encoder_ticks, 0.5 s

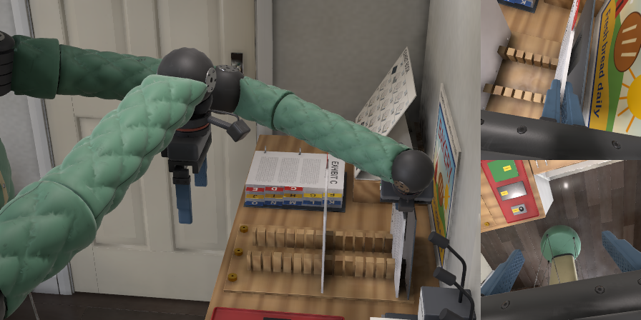R joints 98 48 -82 123 -79 98 -104, 625 -148 488, 0 0 -100, 0 -100 0, 110. L joints 76 26 -84 59 45 -106 122, 1001 340 211, -2 64 -76, 100 2 0, 4. Torso joints 816. Base. Camera 869 -1155 1081, -14 88 -46, 99 15 -2
3159,2590,1111,3445,1151,3166,868,110,2908,2345,1097,2724,2561,846,3433,4,816,0,0,2048

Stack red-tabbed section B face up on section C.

3161,2590,1112,3446,1152,3167,870,110,2963,2370,1100,2768,2586,795,3417,0,815,0,0,2048
